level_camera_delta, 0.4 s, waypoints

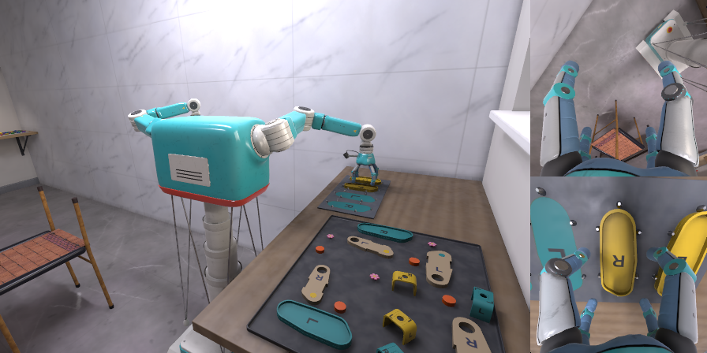R 437 450 1199, 1 100 0, 96 -1 28, 100, tips 0 -57 123, 57 0 123, 0 57 123, -57 0 123. L -389 322 1536, 0 100 0, 87 0 -49, 126, tips 0 73 123, 73 0 123, 0 -73 123, -73 0 123. Base. Camera 509, -2 33 94, 100 5 0

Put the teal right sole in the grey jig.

R499417499500500500501t500499500i501500500m500501500r500500500 L500500500500500500500 B500500500
